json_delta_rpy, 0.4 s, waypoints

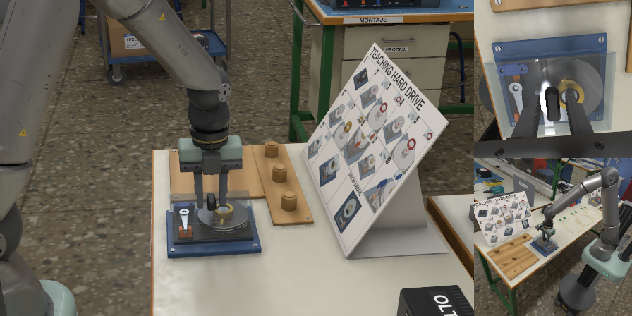R 294 -339 66, 0 0 -100, 0 -100 0, 30. Camera -778 -271 712, 88 -10 -46, -11 -99 0

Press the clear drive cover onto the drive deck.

{"arm": {"position": {"x": 0.9, "y": 0.3, "z": 14.0}, "rotation": {"roll": 0.1, "pitch": 0.0, "yaw": 0.1}}}
